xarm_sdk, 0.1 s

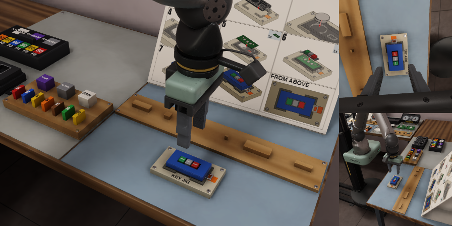R 482 -258 103, 0 0 -100, -100 1 0, 47. Camera 36 -449 510, 70 37 -61, 49 -87 3
arm.set_servo_cartesian([482.3, -258.2, 103.2, 179.9, -0.2, -90.4])
arm.set_gripper_position(362)

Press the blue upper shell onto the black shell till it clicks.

finish()
